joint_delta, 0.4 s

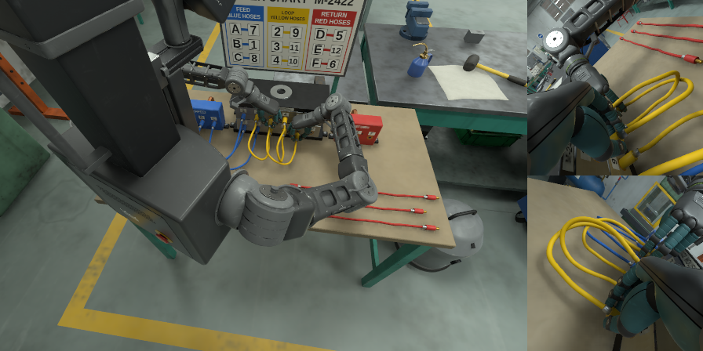R joints 55 32 -54 74 102 -85 -85, 550 -114 870, 3 17 -98, -42 90 14, 11, tips 15 30 125, 24 56 125, 6 57 125, -10 43 56. L joints 87 37 -95 107 80 -42 -2, 509 -10 935, 14 -5 -99, -30 95 -9, 11, tips 14 -31 125, 24 -56 126, 6 -58 126, -10 -43 56. Torso joints 306. Base. Camera -169 -361 1652, 50 28 -82, 49 -87 0

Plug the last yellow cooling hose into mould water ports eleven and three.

R512481500470494501489489t501517494i499493497m500492497r500500500 L499502503486505503478489t502482494i499507497m500507497r500500500 B500500500
